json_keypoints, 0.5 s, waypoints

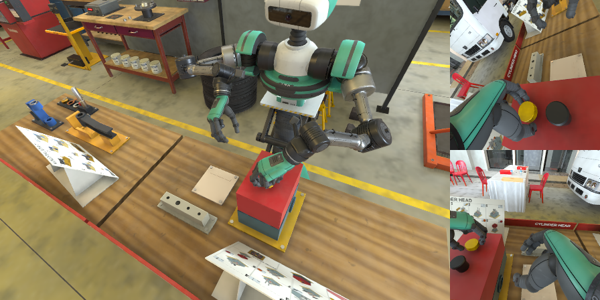R 490 -73 1119, 14 52 -84, 97 -26 0, 46, tips 15 16 124, 24 77 125, 6 77 125, -10 40 66, -21 39 59. L 569 105 1051, 0 0 -100, -55 84 0, 45, tips 15 -17 125, 24 -77 125, 6 -77 125, -10 -40 66, -21 -39 60. Base. Camera 963 234 1647, -55 -40 -73, -49 86 -10
{"right": {"points": [473.6, -135.3, 1220.2, 458.2, -64.5, 1119.0, 521.9, -81.5, 1118.9], "thumb": [15.2, 16.2, 124.2], "index": [23.6, 77.3, 125.4], "middle": [6.4, 76.8, 125.4], "ring": [-9.8, 40.1, 66.0], "little": [-21.4, 39.4, 59.5]}, "left": {"points": [569.1, 104.6, 1170.8, 551.7, 132.1, 1050.8, 587.2, 77.6, 1050.7], "thumb": [14.9, -17.0, 124.8], "index": [23.9, -76.8, 125.3], "middle": [6.5, -77.1, 125.3], "ring": [-9.7, -40.2, 65.9], "little": [-21.5, -38.9, 59.7]}, "base": [0.0, 0.0, 0.000]}

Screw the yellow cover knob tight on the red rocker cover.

{"right": {"points": [473.7, -135.3, 1219.9, 458.1, -64.4, 1118.7, 522.1, -81.5, 1118.6], "thumb": [15.3, 15.5, 124.2], "index": [23.8, 77.7, 125.2], "middle": [6.4, 76.7, 125.4], "ring": [-9.5, 40.0, 66.3], "little": [-21.2, 39.3, 59.5]}, "left": {"points": [569.0, 104.6, 1170.7, 556.3, 124.5, 1050.7, 582.6, 85.2, 1050.7], "thumb": [14.9, -25.5, 124.8], "index": [23.9, -71.1, 125.3], "middle": [6.5, -71.3, 125.3], "ring": [-9.7, -40.2, 65.1], "little": [-20.9, -39.5, 59.1]}}
